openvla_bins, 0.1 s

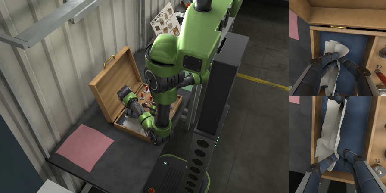R 35 160 1613, -22 71 68, 27 -62 74, 0, tips 0 -7 146, 12 4 148, -12 3 148. L -93 116 1656, -6 77 63, 44 -55 71, 0, tips 0 9 146, 12 -5 148, -12 -6 147. Base. Camera 1357, 0 -69 -73

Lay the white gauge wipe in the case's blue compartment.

128 128 130 128 128 128 0 128 128 128 128 128 128 128 128 128 128 129 130 128 128 128 0 128 128 128 128 128 128 128 128 128 128 128 128
